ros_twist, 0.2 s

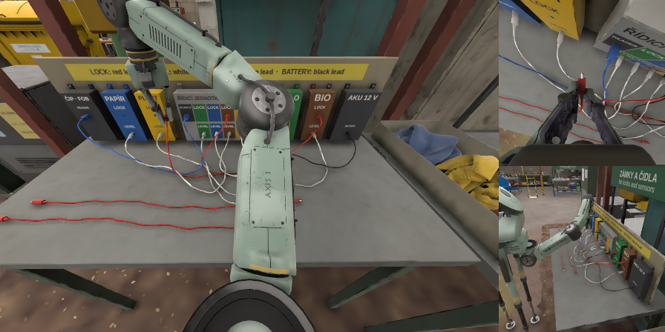R 724 260 180, 6 2 -100, 36 -93 0, 12. Base. Head 0 42. Camera 240 0 408, 74 0 -67, 0 -100 0

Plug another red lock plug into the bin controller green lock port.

twist: {linear: {x: 0.059, y: -0.156, z: 0.000}, angular: {x: 0.01, y: 0.00, z: -0.67}}
gripper: {position: 0.000}
cmd_vel: {linear: {x: 0.000, y: 0.000}, angular: {z: 0.00}}
head: {pan: 0.00, tilt: 0.00}
